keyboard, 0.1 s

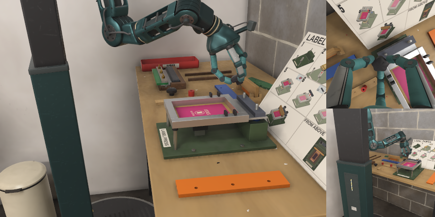R 210 260 838, 40 90 -16, -74 22 -64, 34, tips 0 -26 152, 21 12 152, -22 13 152. Base. Camera 412, -1 39 92, 100 4 0

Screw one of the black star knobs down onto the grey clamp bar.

> d5 r1 s23 i1 e1 j3 x14
